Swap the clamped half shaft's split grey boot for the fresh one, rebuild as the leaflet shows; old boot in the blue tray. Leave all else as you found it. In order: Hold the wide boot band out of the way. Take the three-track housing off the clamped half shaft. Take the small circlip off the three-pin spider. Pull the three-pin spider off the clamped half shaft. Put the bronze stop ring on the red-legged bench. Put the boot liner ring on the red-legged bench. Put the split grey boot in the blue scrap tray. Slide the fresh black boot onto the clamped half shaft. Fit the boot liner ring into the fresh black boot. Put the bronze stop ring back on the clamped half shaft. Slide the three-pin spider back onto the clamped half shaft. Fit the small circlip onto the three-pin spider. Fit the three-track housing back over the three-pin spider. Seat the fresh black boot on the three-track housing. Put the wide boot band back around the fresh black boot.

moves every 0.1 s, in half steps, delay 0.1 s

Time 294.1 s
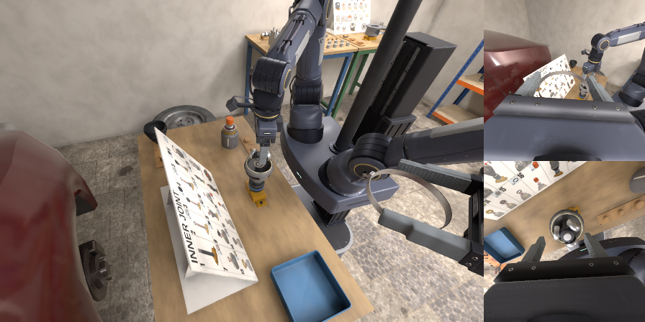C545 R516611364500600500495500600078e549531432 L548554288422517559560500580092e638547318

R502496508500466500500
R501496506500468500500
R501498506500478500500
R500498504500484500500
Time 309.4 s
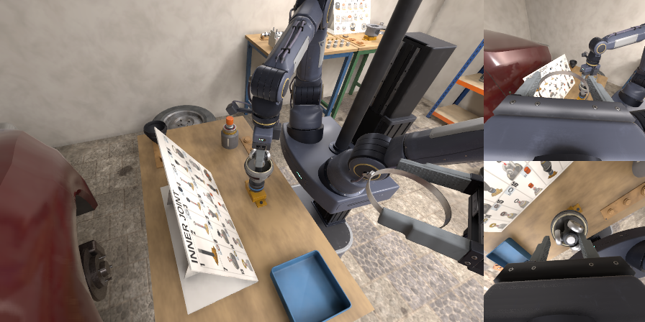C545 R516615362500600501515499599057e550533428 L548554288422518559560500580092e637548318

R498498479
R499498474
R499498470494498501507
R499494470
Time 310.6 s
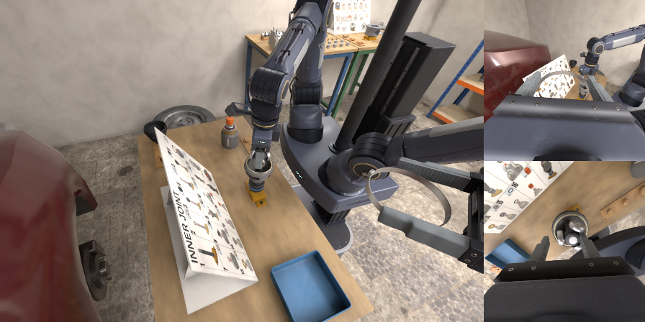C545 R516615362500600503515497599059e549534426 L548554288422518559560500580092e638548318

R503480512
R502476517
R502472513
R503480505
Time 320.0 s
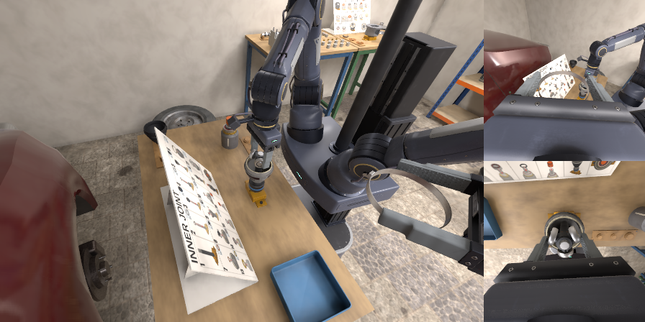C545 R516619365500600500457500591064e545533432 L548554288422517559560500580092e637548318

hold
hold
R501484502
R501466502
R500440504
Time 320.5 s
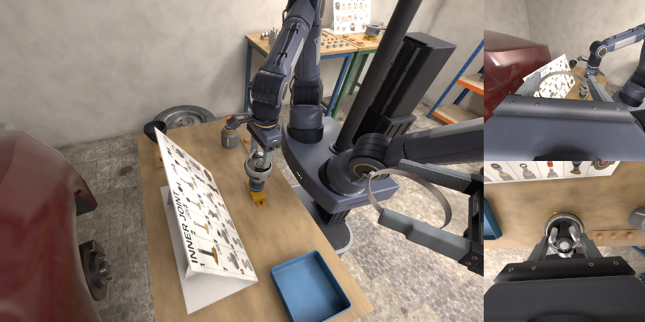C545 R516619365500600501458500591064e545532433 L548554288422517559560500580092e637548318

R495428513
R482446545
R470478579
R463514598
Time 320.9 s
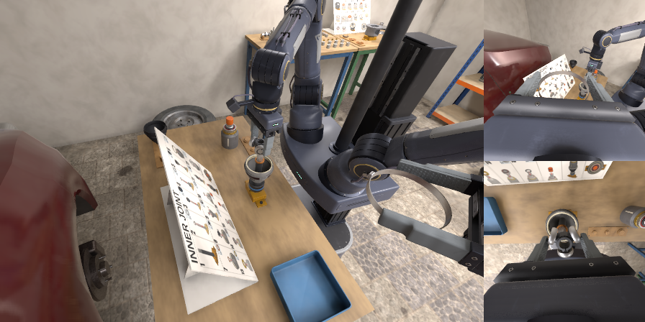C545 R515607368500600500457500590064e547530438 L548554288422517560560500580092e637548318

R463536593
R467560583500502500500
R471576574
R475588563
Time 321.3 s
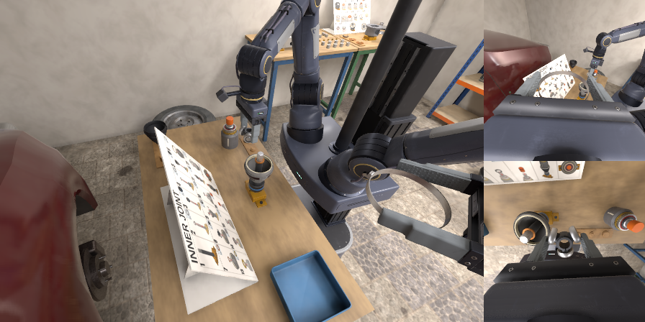C545 R507614387500600500458500591064e546529450 L548554288422518560560500580092e637548318

R480594554e481506494
R485600543e475510476
R491600531
R494602519
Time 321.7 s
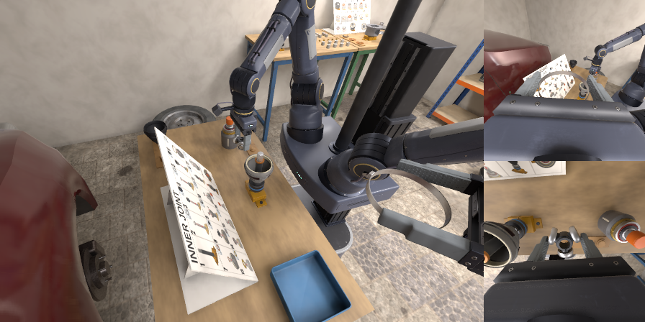C545 R503631397500600500458500591064e541530449 L548554288422518559560500580092e638548318

R498598510
R502580504
R502558504
R501536502
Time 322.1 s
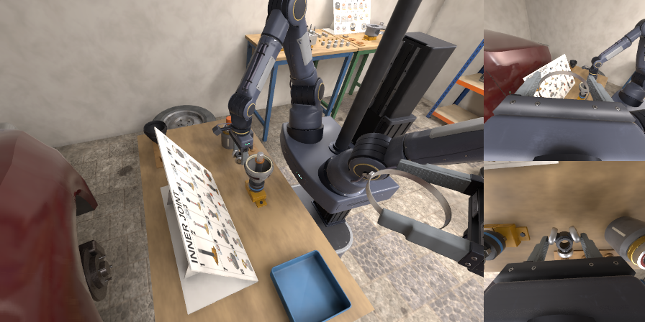C545 R502653400500600500458500591064e533536440 L548554288421518559560500580092e638548318

R501524502500500500514
R501512502
hold
R501498502
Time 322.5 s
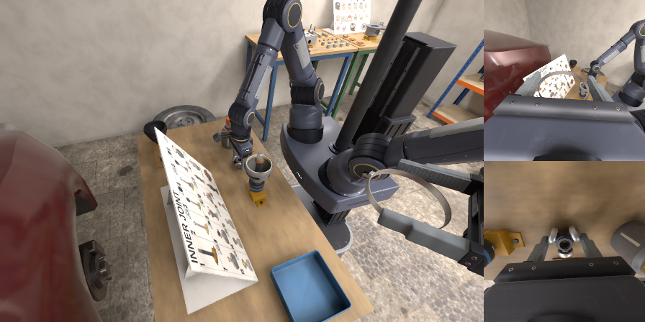C545 R502661400500600500458500591070e530538436 L548554288422518559560500580092e638547318

hold
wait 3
R503480501
R503458501
R501430502
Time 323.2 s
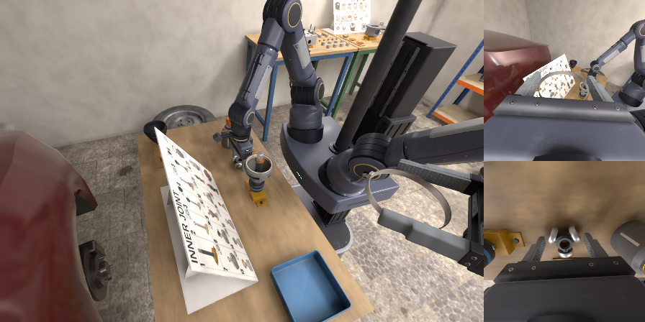C545 R502659400500600500458500591078e531538437 L548554288422518559560500580092e638548318

R501408502500500500465
R504392494
R509392487
R514396473500502500500
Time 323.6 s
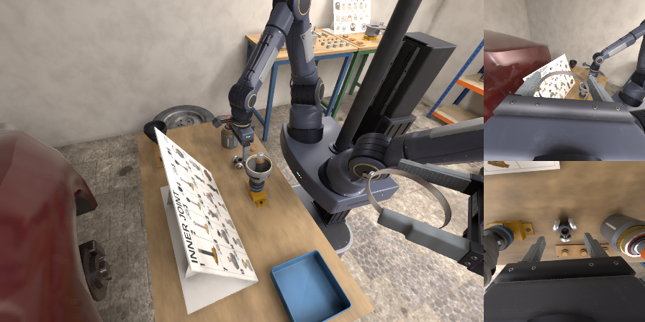C545 R502642400500600500458500591078e538532446 L548554288422517560560500580092e638548318

R517400463500506500500
R523404451500508500500
R526410443500508500500
R532428429500506500500
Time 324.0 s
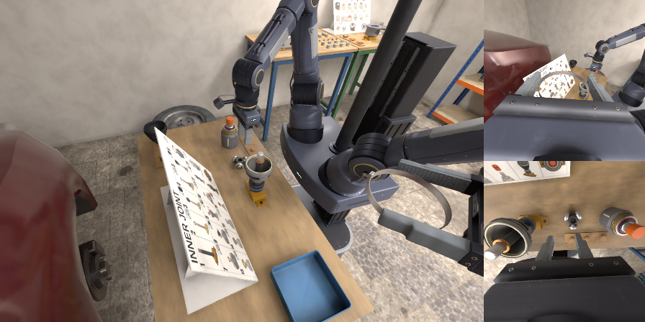C545 R506621392500600500461500592043e546529451 L548554288422517559560500580092e638548318

R536448418
R539476412
R538498417500502500500
R529508437
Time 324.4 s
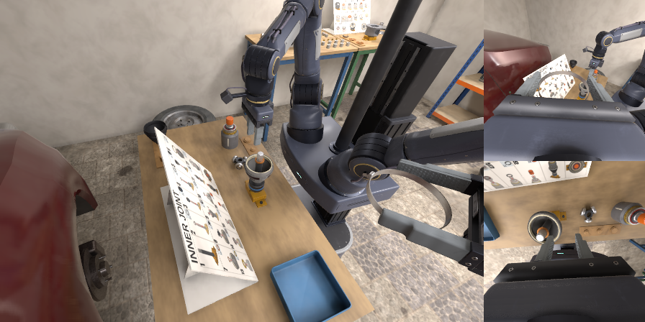C545 R513610376499600500464500593043e547529443 L548554288421517559560500580092e638548318

R520506455
R510502480499500498500
R504500494
hold
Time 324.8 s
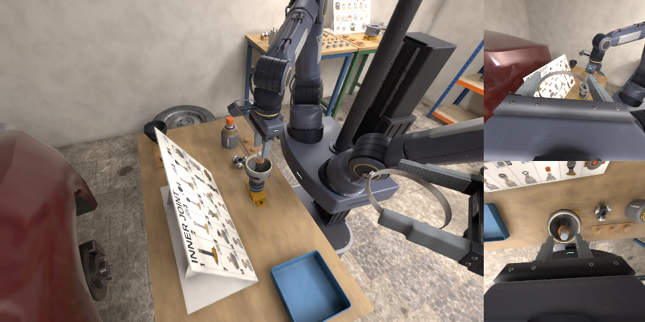C545 R517611365500600500464500593043e547531435 L548554288422517559560500580092e638547318

hold
R500512504
R498524505
R498534505
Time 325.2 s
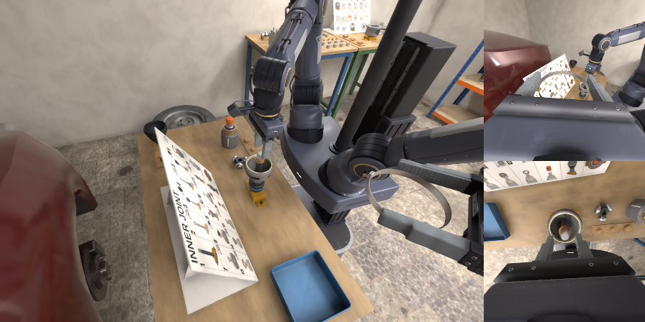C545 R517612365500600500464500593043e547531434 L548554288422518559560500580092e638547318

R499536503
R501530502
R501520502498500501478
R501512502
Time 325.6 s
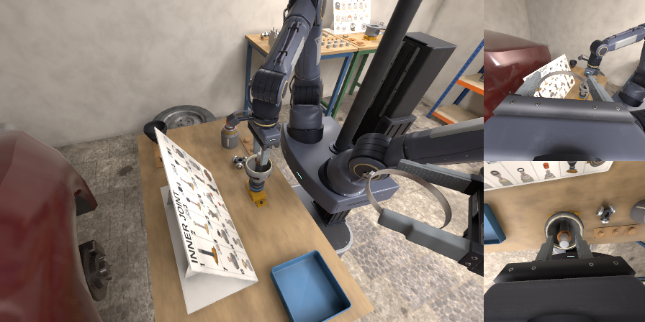C545 R517619366500600500464500593043e546532433 L548554288422518559560500580092e638547318

R502506504500500500500
hold
hold
hold
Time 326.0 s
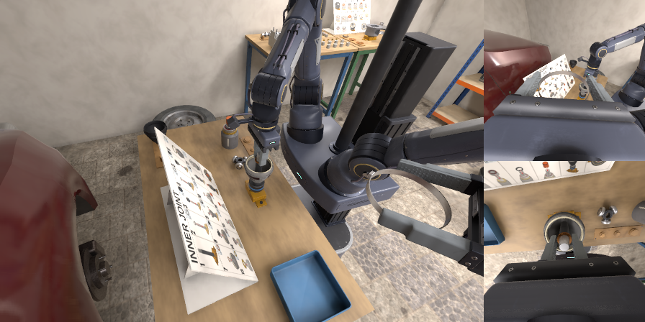C545 R517621366500600500464500593029e546532432 L548554288422517559560500580092e638547318

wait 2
R501482502
R501464502
R502442499
R503432488
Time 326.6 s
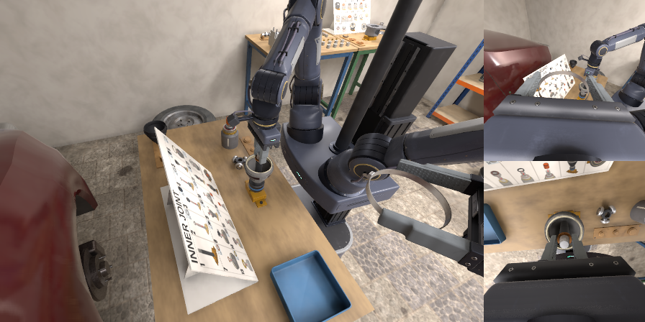C545 R517618366500600500464500593029e546532433 L548554288422517559560500580092e638547318

R506448453
R509482418
R512518401
R511542404
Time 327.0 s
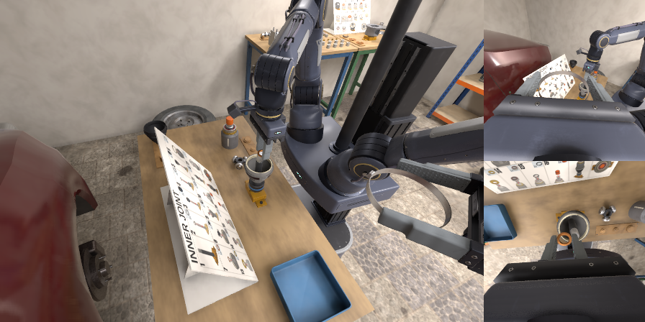C545 R517608359500600500464500593029e547534427 L548554288421518559560500580092e638547318

R510564415
R508580429
R508592438
R505596446
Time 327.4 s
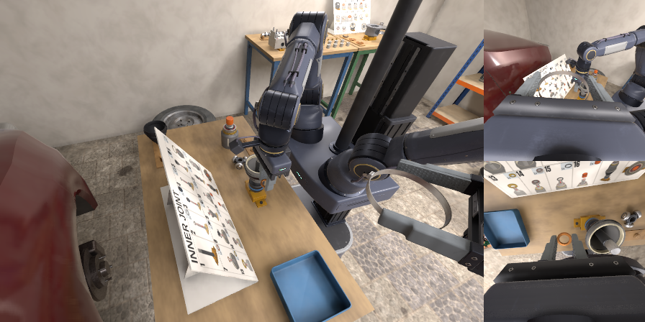C545 R519618340500600501464500593029e545544410 L548554288421518559560500580092e638547318

R504604458
R504608471
R503608488
R501602497
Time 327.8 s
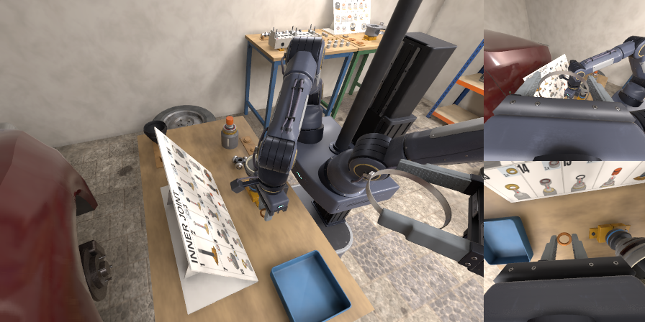C545 R520641329500600500464500593029e543555398 L548554288422518559560500580092e638547318

R501582502
R502562504
R501538502
R501526502500500500513
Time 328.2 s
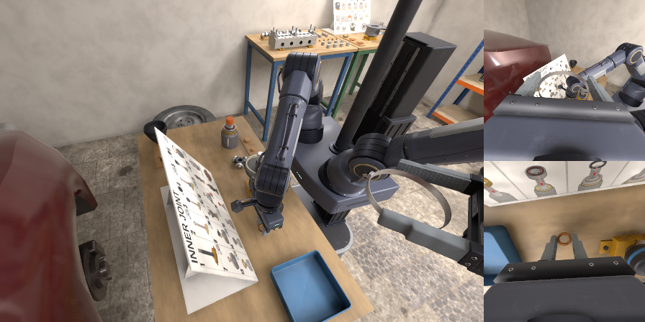C545 R520659328500600500464500593029e541562394 L548554288422518559560500580092e638547318

R501512502
R501504502
hold
hold
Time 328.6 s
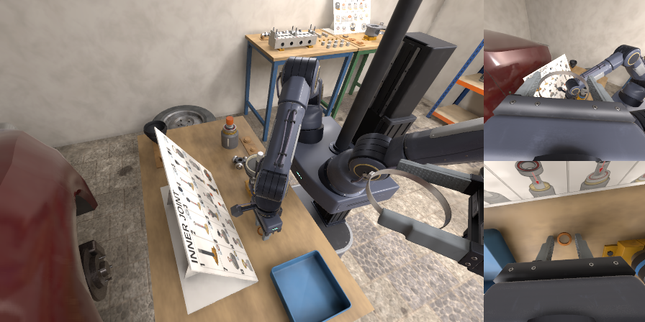C545 R520663328500600500464500593042e541564392 L548554288422518559560500580092e638547318

hold
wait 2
R501478502
R501454502
R501424502
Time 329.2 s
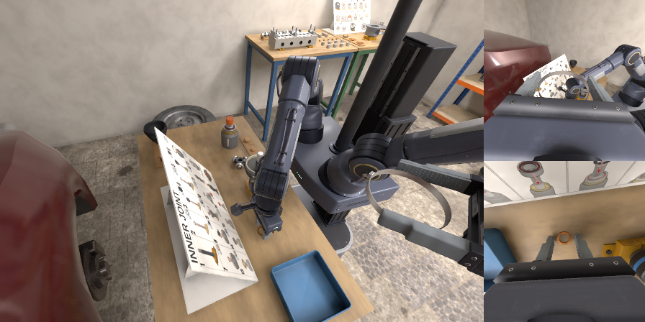C545 R520662328500600500464500593042e541564393 L548554288422517559560500580092e638547318

R502404504
R502388508
R500386518500500500504
R498390532
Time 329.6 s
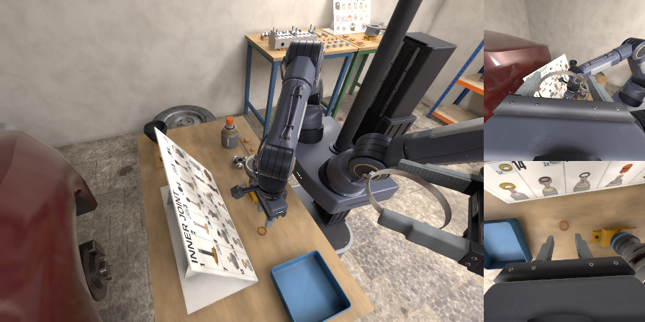C545 R520641329500600500464500593042e543556398 L548554288422517560560500580092e638547318

R497394544
R497398557
R496406569
R494418583
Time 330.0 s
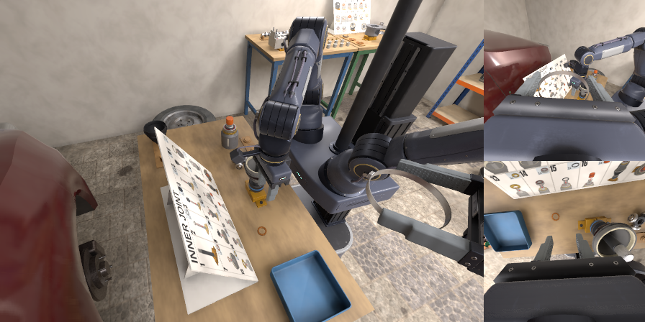C545 R519622336500600500464500593046e545545409 L548554288422517560560500580092e638547318

R491436596
R489464605
R489492605
R493532577
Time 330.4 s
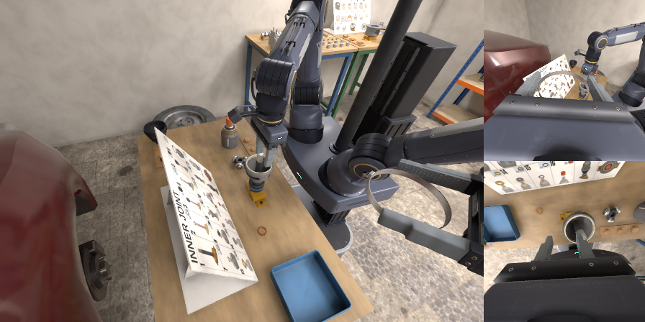C545 R518609355500600499464500593046e546534427 L548554288422517560561500580092e638547318

R498562541e503496512
R501572515
R500564504
R499544503
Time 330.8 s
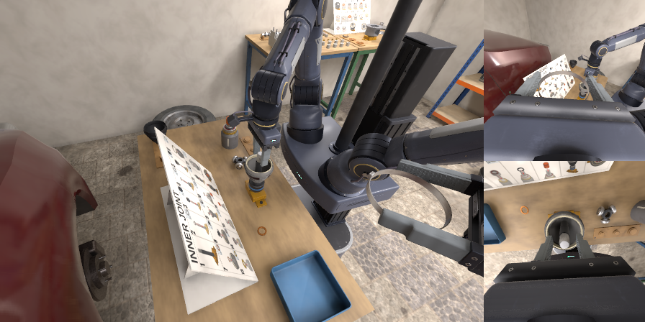C545 R517621365500600500464500593046e547532432 L548554288422517559560500580092e638548318

R501530502500500500518
R501516502
hold
hold
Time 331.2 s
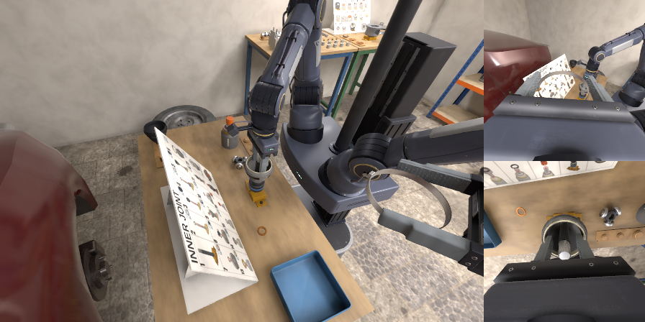C545 R516626365500600500464500593051e545533430 L548554288422517559560500580092e637548318

hold
hold
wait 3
R501484502
R501466502
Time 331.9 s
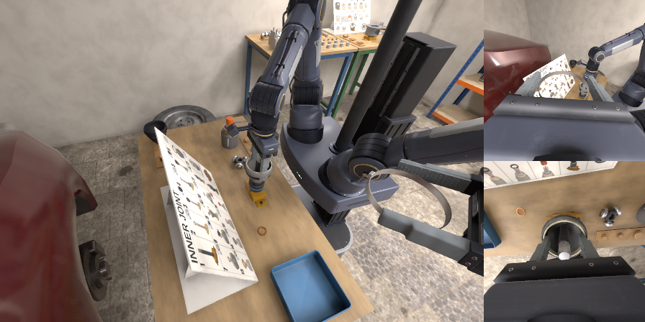C545 R516626365500600500464500593057e545533430 L548554288422517559560500580092e637548318

R502444504
R503428501
R512422492
R523430478
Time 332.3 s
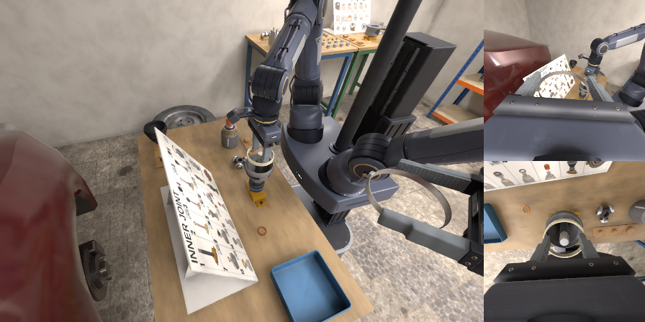C545 R516616365500600500464500593057e547532433 L548554288422517559560500580092e637548318

R542460453
R559498434
R566532426
R563552429
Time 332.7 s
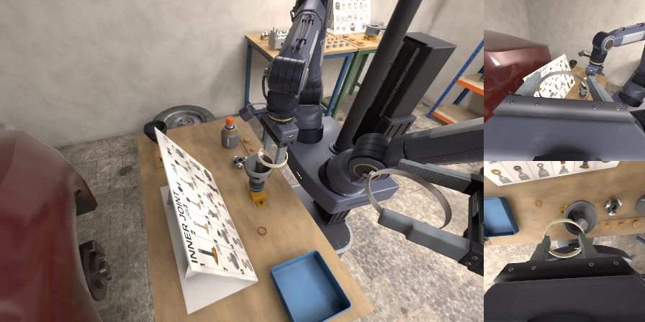C545 R526609354500600500464500593057e550533429 L548554288422518559560500580092e638548318

R553570441498500501500
R546582449
R541592456
R535594463
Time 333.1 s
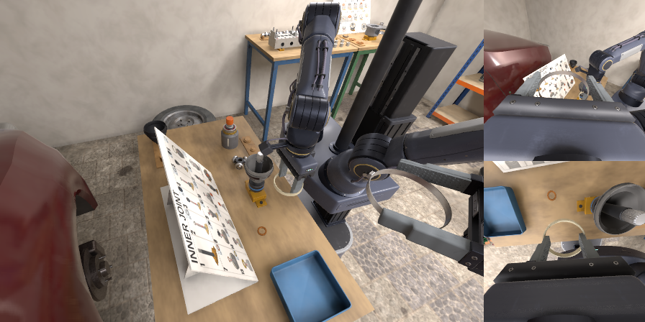C545 R535621343500600500464500593057e553538415 L548554288422518559560500580092e637547318

R527600473
R516602483
R507600492
R504598498
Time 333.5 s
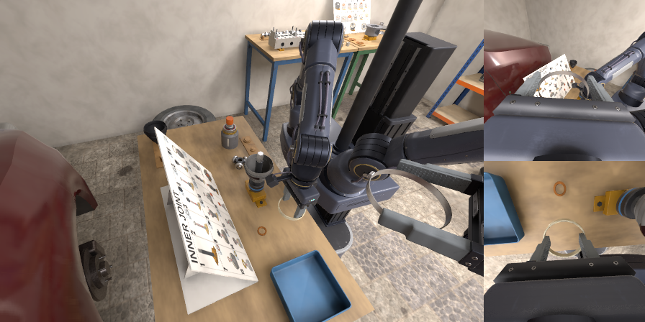C545 R541645336500600500464500593057e554546404 L548554288422518559560500580092e638547318

R501580502
R501558502
R499536503
R501524502500500500490
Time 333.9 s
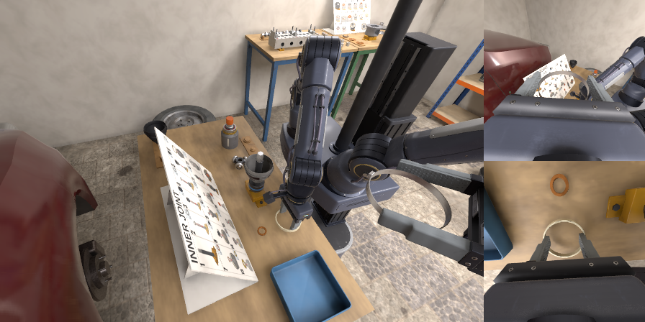C545 R541660336500600500464500593057e552553397 L548554288422518559560500580092e637547318

R501512502
R501504502
hold
hold
